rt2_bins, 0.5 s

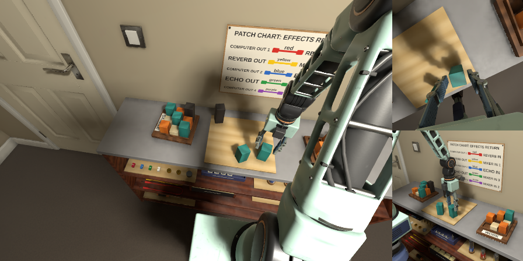R 421 -71 929, 0 0 -100, -23 -97 0, 58. Base. Camera -8 147 1569, 58 10 -81, 16 -99 0

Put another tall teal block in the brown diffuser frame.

0 128 128 128 128 128 128 220 128 128 128
